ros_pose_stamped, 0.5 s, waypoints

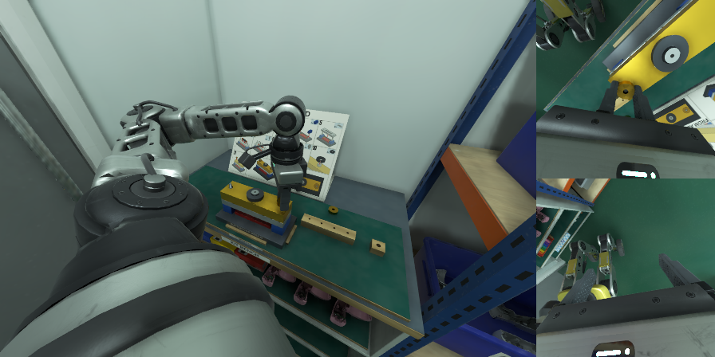R 200 -299 1053, 0 0 -100, 0 -100 0, 110. L 294 337 948, 0 0 -100, 41 91 0, 27. Base. Head 58 35. Camera 86 75 1251, 43 69 -58, 85 -53 0
right_pose: {position: {x: 0.1996, y: -0.2994, z: 1.0530}, orientation: {x: -1.000, y: 0.000, z: 0.000, w: 0.000}}
right_gripper: {position: 0.1100}
left_pose: {position: {x: 0.2935, y: 0.3371, z: 0.9479}, orientation: {x: 0.210, y: 0.978, z: 0.001, w: 0.001}}
left_gripper: {position: 0.0270}
base: {forward: 0.0000, left: 0.0000, turn_left: 0.000}
head: {pan: 1.014, tilt: 0.615}

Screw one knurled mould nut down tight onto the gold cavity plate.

right_pose: {position: {x: 0.1997, y: -0.2993, z: 1.0530}, orientation: {x: -1.000, y: 0.000, z: 0.000, w: 0.000}}
left_pose: {position: {x: 0.2941, y: 0.3379, z: 0.9479}, orientation: {x: 0.009, y: 1.000, z: 0.000, w: 0.001}}
left_gripper: {position: 0.0400}
head: {pan: 1.011, tilt: 0.615}
